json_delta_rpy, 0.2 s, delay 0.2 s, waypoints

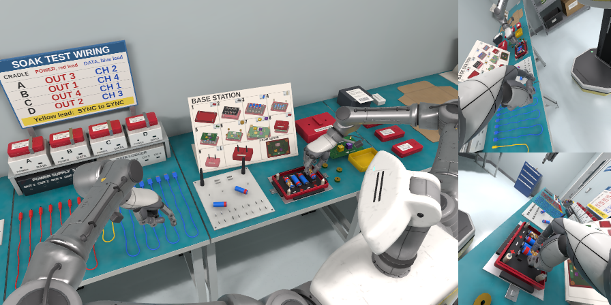R 573 -340 51, 2 15 -99, 19 97 16, 3, tips 17 38 134, 17 66 135, 7 49 68, -11 46 60. L 512 321 231, 0 14 -99, -6 99 14, 0, tips 27 -85 102, 31 -119 131, 6 -44 70, -11 -41 63. Base. Camera -113 455 998, 65 -40 -65, -54 -84 -1

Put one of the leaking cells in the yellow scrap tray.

{"right": {"position": {"x": 0.1, "y": -0.8, "z": 12.0}, "rotation": {"roll": 0.1, "pitch": -0.4, "yaw": -0.5}, "grip": 0.00, "thumb": {"thumb_x": 1.4, "thumb_y": 17.5, "thumb_z": -6.4}, "index": {"index_x": 2.6, "index_y": -15.6, "index_z": -5.3}, "middle": {"middle_x": 0.0, "middle_y": -0.4, "middle_z": 0.3}, "ring": {"ring_x": 0.0, "ring_y": -0.7, "ring_z": 0.5}}, "left": {"position": {"x": -0.5, "y": -0.1, "z": 0.2}, "thumb": {"thumb_x": 0.1, "thumb_y": -0.2, "thumb_z": 0.4}, "index": {"index_x": 0.0, "index_y": -0.2, "index_z": -0.1}, "middle": {"middle_x": 0.7, "middle_y": 0.3, "middle_z": -0.7}, "ring": {"ring_x": 0.1, "ring_y": 0.8, "ring_z": 0.7}}, "base": {"forward": -0.7, "left": 0.1, "turn_left": 0.0}}
